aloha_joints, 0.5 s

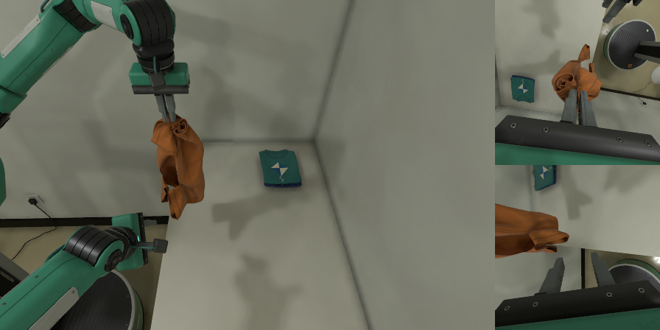R joints 109 35 -111 109 -74 37 -122, 577 -8 382, 16 60 -79, 21 -80 -56, 44. L joints 128 29 -106 80 121 -100 -37, 618 172 610, 0 2 -100, -100 -9 0, 5. Torso joints 775. Base. Camera 799 -352 1018, 1 68 -73, 100 3 4
[2.234, 0.511, -1.856, 1.393, 2.107, -1.740, -0.639, 0.05, 1.896, 0.605, -1.943, 1.897, -1.286, 0.654, -2.138, 0.40, 0.775, 0.000, 0.000, 0.000]

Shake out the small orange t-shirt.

[2.253, 0.489, -1.841, 1.373, 2.129, -1.768, -0.588, 0.04, 1.677, 0.594, -1.923, 1.828, -1.492, 0.265, -2.224, 0.40, 0.775, 0.000, 0.000, 0.000]
